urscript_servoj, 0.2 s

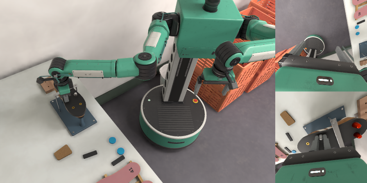R joints 98 14 95 81 82 85 156, 451 -738 176, 0 -1 -100, -94 -35 0, 16. L joints 117 2 -93 72 -64 96 -109, 570 -97 386, 0 0 -100, 0 -100 0, 110. Torso joints 606. Base. Camera 1189 -475 1125, -64 8 -77, 3 100 7
servoj([1.7071, 0.2424, 1.6497, 1.4058, 1.4277, 1.4751, 2.7226]) # right
rq_move(218) # right
servoj([2.0409, 0.0385, -1.6201, 1.2599, -1.1145, 1.6840, -1.9049]) # left
rq_move(0) # left
set_torso([0.606])
set_base([0.000, 0.000, 0.0000])

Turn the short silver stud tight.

servoj([1.7057, 0.2430, 1.6493, 1.4066, 1.4298, 1.4773, 2.7590]) # right
rq_move(234) # right
